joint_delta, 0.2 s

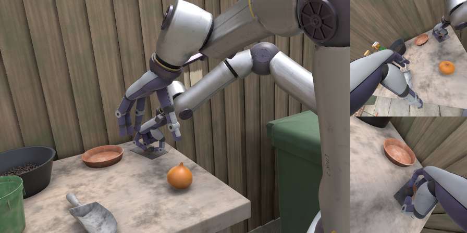R joints -18 51 82 -59 26 54, 693 -74 7, -1 1 -100, 99 11 -1, 6, tips 18 30 113, 25 72 113, 5 32 79, -11 28 70. L joints -30 -4 120 -47 48 51, 418 201 226, 0 0 -100, -100 0 0, 106, tips 17 12 136, 28 -115 137, 5 -116 138, -18 -116 134. Camera -14 672 448, 59 -75 -29, -80 -59 -9

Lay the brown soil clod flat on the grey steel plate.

R515534412572524408494t501505498i500496498m500500500r500500500 L500500500501500499500
